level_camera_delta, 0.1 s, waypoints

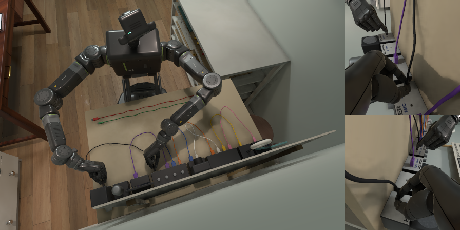R -286 959 90, 32 59 -74, 92 -1 38, 0, tips 17 38 123, 17 57 126, 7 45 63, -11 43 55, -22 42 50. L -41 959 167, 16 63 -76, 98 0 22, 0, tips 16 -38 124, 16 -58 126, 6 -45 63, -10 -43 56, -22 -42 51. Base. Camera 997, 5 90 43, 100 -6 0

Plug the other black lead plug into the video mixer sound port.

R501500498501502500501t501518493i503479492m500500500r500500500l500500500 L502500498500499500501t500480492i503522491m500500500r500500500l500500500 B500500500
